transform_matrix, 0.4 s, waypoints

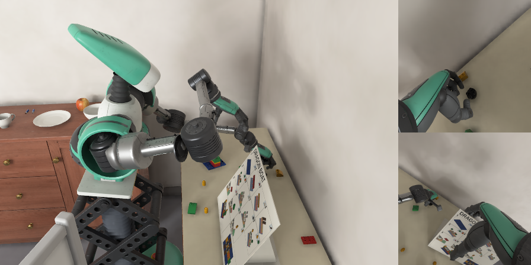R 428 41 1074, 0 0 -100, 100 0 0, 96, tips 15 -12 123, 21 106 124, 4 106 125, -13 107 122, -28 104 102. L 611 203 749, 0 0 -100, -100 6 0, 16, tips 17 -25 107, 17 -69 108, 6 -43 75, -10 -40 67, -21 -39 60. Base. Camera 305 -1079 1700, 1 87 -50, 100 -2 -2
right matrix: 0.000 1.000 -0.002 0.428 1.000 0.000 -0.004 0.041 -0.004 -0.002 -1.000 1.074; gripper: 0.096; thumb: 0.015 -0.012 0.123; index: 0.021 0.106 0.124; middle: 0.004 0.106 0.125; ring: -0.013 0.107 0.122; little: -0.028 0.104 0.102
left matrix: -0.058 -0.998 -0.004 0.611 -0.998 0.058 0.001 0.203 -0.001 0.004 -1.000 0.749; gripper: 0.016; thumb: 0.017 -0.025 0.107; index: 0.017 -0.069 0.108; middle: 0.006 -0.043 0.075; ring: -0.010 -0.040 0.067; little: -0.021 -0.039 0.060
base: 0.000 0.000 0.000

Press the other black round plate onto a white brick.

right matrix: 0.000 1.000 -0.002 0.428 1.000 0.000 -0.005 0.041 -0.005 -0.002 -1.000 1.073
left matrix: 0.148 -0.989 -0.005 0.614 -0.989 -0.148 -0.002 0.199 0.001 0.005 -1.000 0.747; gripper: 0.025; thumb: 0.016 -0.019 0.107; index: 0.016 -0.075 0.107; middle: 0.005 -0.043 0.074; little: -0.021 -0.038 0.060
